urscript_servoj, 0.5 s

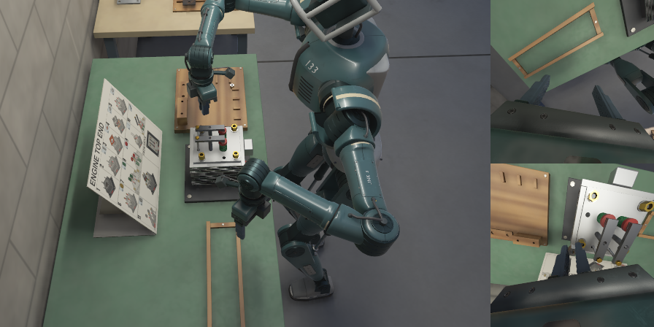R joints 93 21 -90 101 92 -91 -123, 421 -31 202, 1 -1 -100, -38 92 -1, 13. L joints 119 97 -112 128 -88 98 -9, 300 395 212, 0 -1 -100, -66 -75 1, 82. Torso joints 438. Base. Camera 367 1119 1382, -4 -62 -79, -100 6 1
servoj([1.6182, 0.3644, -1.5716, 1.7557, 1.6089, -1.5863, -2.1408]) # right
rq_move(225) # right
servoj([2.0834, 1.6880, -1.9506, 2.2385, -1.5291, 1.7035, -0.1527]) # left
rq_move(65) # left
set_torso([0.438])
set_base([0.000, 0.000, 0.0000])

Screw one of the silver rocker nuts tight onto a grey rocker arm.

servoj([1.6486, 0.0799, -1.5244, 1.5590, 1.6413, -1.6251, -2.7150]) # right
rq_move(238) # right
servoj([2.0970, 1.6889, -1.9697, 2.2390, -1.5338, 1.6999, -0.1525]) # left
set_torso([0.440])
